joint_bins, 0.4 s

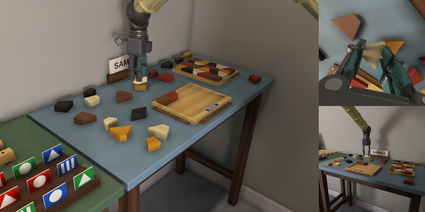R joints 132 -7 -27 87 31 -54 -34, 827 -387 81, 1 1 -100, 0 -100 -1, 35. Torso joints 476. Camera 440 600 530, 25 -84 -48, -95 -31 4

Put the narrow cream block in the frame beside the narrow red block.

131 111 107 156 160 128 217 63 129
